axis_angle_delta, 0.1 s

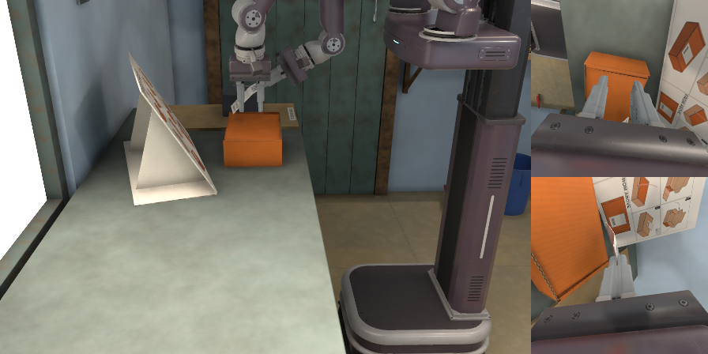R 501 3 175, 86 4 -51, 51 6 86, 0. L 525 204 177, 0 -16 -99, 100 0 0, 35. Base. Camera 496 1471 574, 0 -91 -42, -100 1 -1

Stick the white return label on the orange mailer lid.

right position: -0.7 4.4 -1.2; rotation: 0.04 -0.05 -1.00 9.5; gripper: 0.0
left position: 1.0 -4.8 -1.4; rotation: -1.00 -0.06 0.00 7.1; gripper: 1.6
base: 0.0 0.0 0.0
